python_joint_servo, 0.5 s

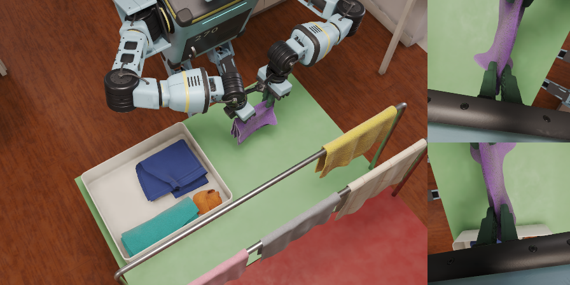R joints 133 38 -106 111 110 -70 -28, 446 -114 1026, -3 21 -98, 99 11 0, 8. L joints 109 18 -78 104 89 -88 2, 438 -14 1024, 2 -22 -97, -99 -12 0, 9. Torso joints 443. Base. Camera 1149 -576 2372, -44 22 -87, 51 86 -4
right.servo_j([2.321, 0.659, -1.857, 1.932, 1.921, -1.230, -0.494])
right.gripper.move(0.008)
left.servo_j([1.905, 0.322, -1.361, 1.813, 1.560, -1.544, 0.032])
left.gripper.move(0.009)
torso.move(0.443)
base.move(0.000, 0.000, 0.000)

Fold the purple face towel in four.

right.servo_j([2.360, 0.736, -1.856, 1.975, 1.928, -1.260, -0.404])
right.gripper.move(0.005)
left.servo_j([1.939, 0.241, -1.358, 1.702, 1.600, -1.553, -0.112])
left.gripper.move(0.005)
